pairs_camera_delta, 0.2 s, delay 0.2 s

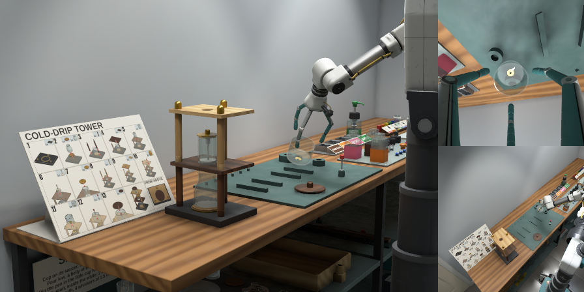R 322 -32 2283, -16 77 62, -99 -16 -6, 112, tips 0 -63 200, 54 31 200, -54 31 199. Base. Camera 518, 0 -98 -19

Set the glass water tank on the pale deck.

position x=-2 y=+10 z=+8 rotation rx=+0.5 ry=+0.0 rz=-0.2 grip=-1 thumb thumb_x=+0 thumb_y=+0 thumb_z=+0 index index_x=+0 index_y=+1 index_z=+0 middle middle_x=+0 middle_y=+0 middle_z=+0 | base forward=+0 left=+0 turn_left=+0.0
